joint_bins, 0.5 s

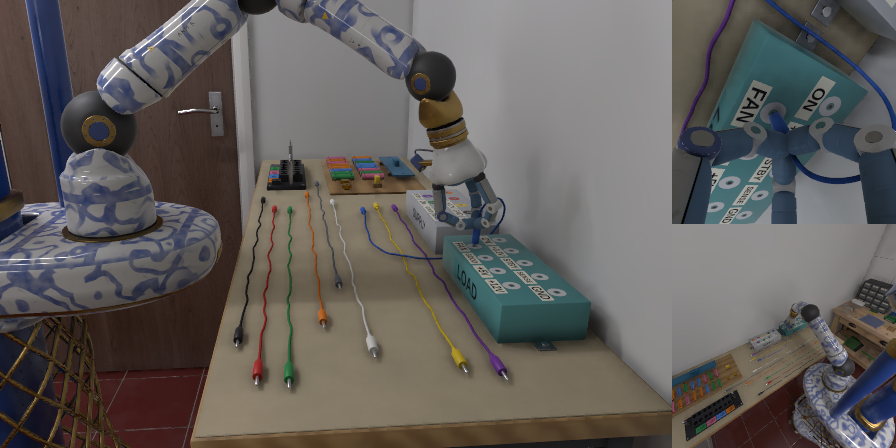R joints -16 45 -39 88 46 41 -40, 659 -83 940, 35 -1 -94, 94 0 35, 0, tips 0 -4 132, 8 5 133, -8 5 133. Torso joints 538. Base. Camera 366 -891 1215, 8 95 -31, 100 -8 0

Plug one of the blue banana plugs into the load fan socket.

131 132 132 127 130 125 126 0 128 123 128 131 130 129 126 129 128 128 128 128 128
